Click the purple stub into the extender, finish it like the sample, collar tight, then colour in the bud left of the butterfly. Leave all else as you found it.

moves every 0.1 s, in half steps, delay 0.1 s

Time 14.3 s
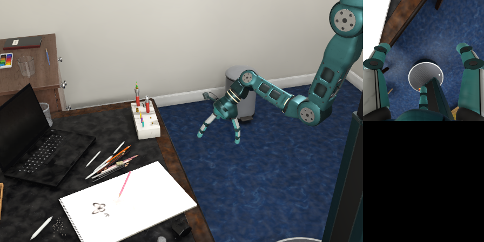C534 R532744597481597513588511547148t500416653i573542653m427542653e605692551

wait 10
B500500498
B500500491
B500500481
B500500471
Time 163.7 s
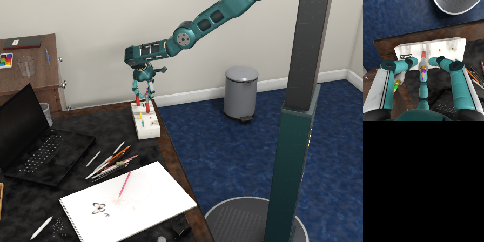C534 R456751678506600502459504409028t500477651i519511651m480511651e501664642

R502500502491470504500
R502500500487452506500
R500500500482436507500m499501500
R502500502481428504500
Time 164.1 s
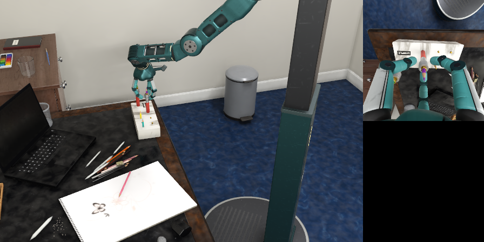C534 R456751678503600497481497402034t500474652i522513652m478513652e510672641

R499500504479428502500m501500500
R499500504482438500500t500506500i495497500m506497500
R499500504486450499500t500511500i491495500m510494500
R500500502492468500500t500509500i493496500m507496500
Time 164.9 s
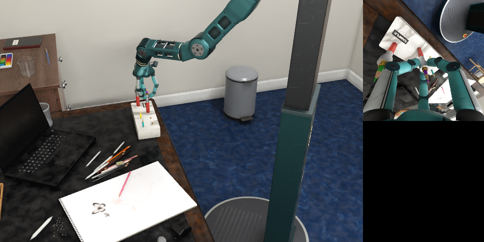C534 R456750678509598482544480413019t500482652i516509652m485509652e517676645

Ri476486484m524486484
R500500500498514500500i475486483m524486483
R502498500498536500500t500518490i475485482
R504498501500558498500i474485482m525486483
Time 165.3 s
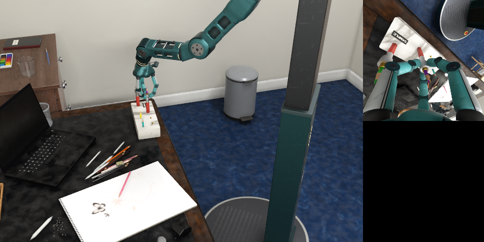C534 R456751678508598481540479411016t500484651i515509651m486508651e516676645

R502500498500576498500t500519489i474485481m525485482
R502500498500592500500
R502498498500602500500
R502498498500604500500
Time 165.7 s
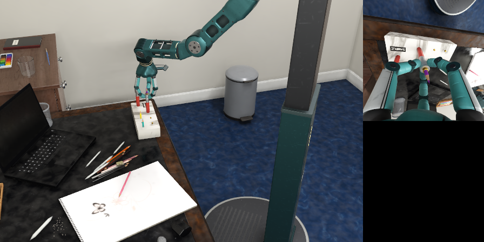C534 R456751678495598480479479405016t500485650i515509651m486508651e514674645

R502500498498606500500
R500500498498606500500
R500498498498606498500
R500498498498606498500
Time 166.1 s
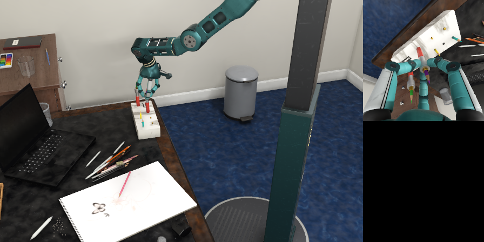C534 R456751678482598489417479449015t500485650i515509651m486508651e509669648

R500500498500606500500
R500498498500606500500
R500498498498606500500
R498500500498606500500
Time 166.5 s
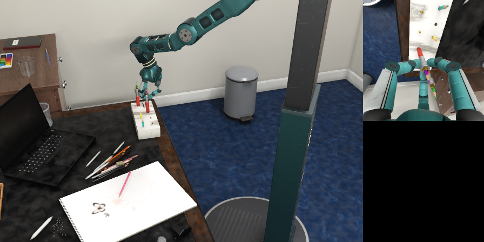C534 R456751678480598505405479524015t500485650i515509651m486508651e505664651

R498498500500606500500t500518491i473485481m526486482
R498498500500606500500
R498500500500606502500
R498500502500606502500
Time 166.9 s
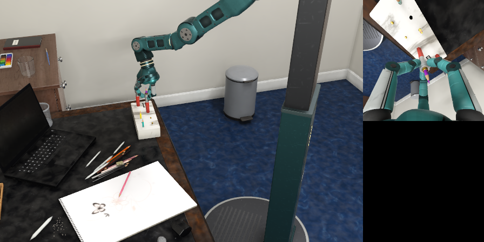C534 R456751677490598518451479585016t500484651i515509651m486508651e506664653

R498500502500608500500
R498500502500606500500
R498500502500606502500
R500500502500606502500
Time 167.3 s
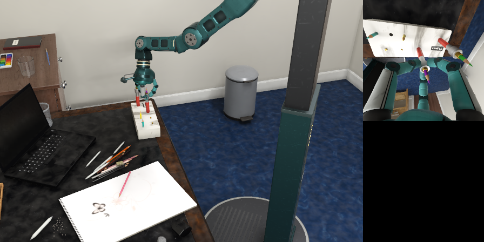C534 R456751678506598520527479594016t500485651i515509651m486508651e511668652

R500500502500606500500
R500500502500606500500
R500500502502606500500
R502500502502600500500
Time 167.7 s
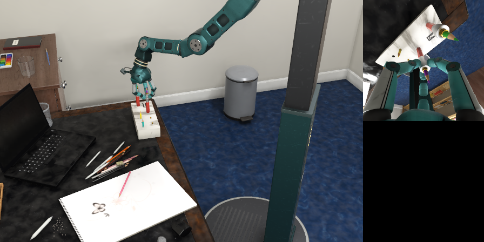C534 R456751678518598509586480546016t500485651i515509651m486508651e516674649

R502500502500594500500t500516491i475486483m524487484
R502500500500578500500t500508496i488493494m511494494
R500500500500560500500t500499500i500500501m500500501
R500500500502534498500i501500500m499500500
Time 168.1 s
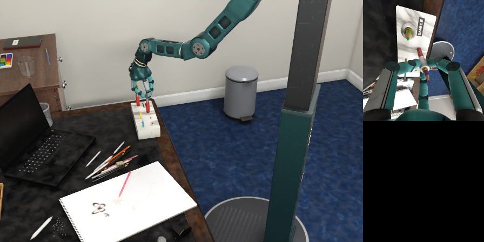C534 R456751678520598497597480490016t500484651i515509651m486508651e518676647

R502502498500508498500t500499500i501501500m499501500
R500502498500482500500t500498500i502501499m499501499
R500500498500460500500t500496499i503502499m497502499
R500500498500436500500t500493501i506503500m494504500
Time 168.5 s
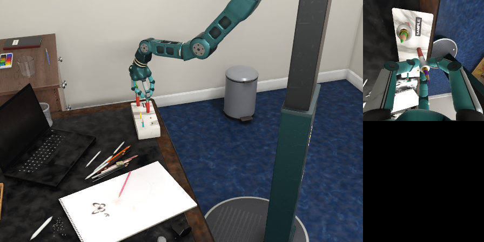C534 R456751678520598497597479485022t500481651i518510652m484509652e518676646

R500500500500416500500i504503501
R500500498500402500500t500496501
R500498498500392500500
R502500498500388500500t500499500
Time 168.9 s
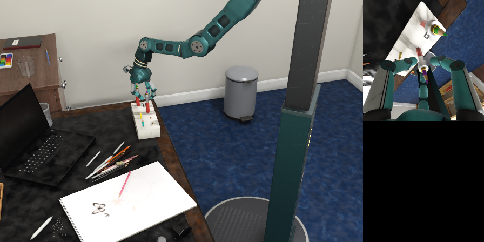C534 R456751678518598510586479547034t500475652i522513652m478513652e517675648

R500500500500386500500
R502500500498386500500
R502498500498386500500
R502498500500386500500
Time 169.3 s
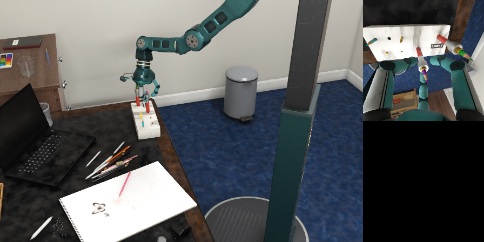C534 R456751678504598521521479596034t500474652i522513652m478513652e512670651

R500500500500386500500
R500500500500386500500
R502498500500386500500
R502498500500386498500
